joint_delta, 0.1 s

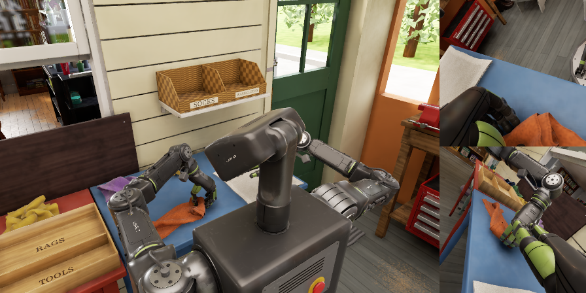R joints 12 73 -1 109 119 -68 -49, 401 -295 891, 11 30 -95, 38 87 32, 30, tips 55 104 74, 27 143 96, 4 153 102, -18 145 98, -40 123 86. L joints 85 -1 -83 58 104 -80 -63, 485 -95 826, 10 16 -98, 48 86 19, 23, tips 15 -26 124, 21 -65 125, 4 -64 125, -13 -63 122, -28 -64 109. Torso joints 292. Base. Camera -309 326 1536, 75 -48 -46, -54 -84 -2

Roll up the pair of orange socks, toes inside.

R501500499500500500500501i500500500m500500500r500500500 L496506505496505496487493t500498500i500504500m500505500r500505500l501505500 B500500500
